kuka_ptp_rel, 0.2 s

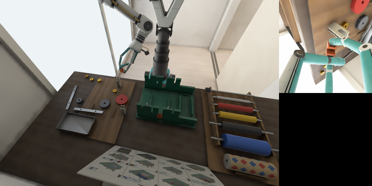R joints 116 29 -129 126 -122 86 -41, 503 -209 88, 53 -40 -75, 59 -46 66, 36, tips 0 37 173, 17 5 202, -9 16 200. Torso joints 311. Base. Camera 1109 58 644, -61 -17 -77, -22 97 -4

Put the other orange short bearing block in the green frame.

PTP_REL {A1 2.65, A2 11.79, A3 -0.33, A4 -5.97, A5 11.57, A6 -11.23, A7 -21.92}
GRIP(21.5)
